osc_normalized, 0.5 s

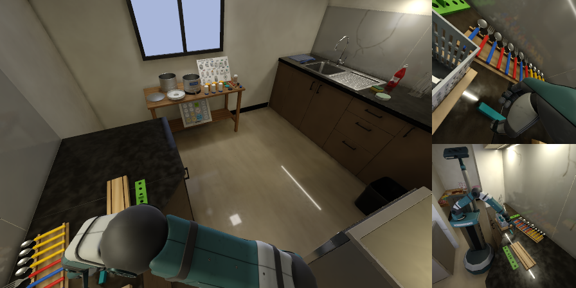R 189 595 51, 13 -22 -97, -2 97 -23, 38, tips 15 20 124, 24 73 125, 7 74 125. Base. Camera 22 166 820, 72 -7 -69, -10 -100 0

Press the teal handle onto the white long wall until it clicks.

[0.003, 0.003, -0.012, -0.007, 0.002, 0.000, 0.20, 0.000, 0.000, 0.000, 0.000, 0.000, 0.000, 0.000, 0.000, 0.000, 0.000, 0.000, 0.000]
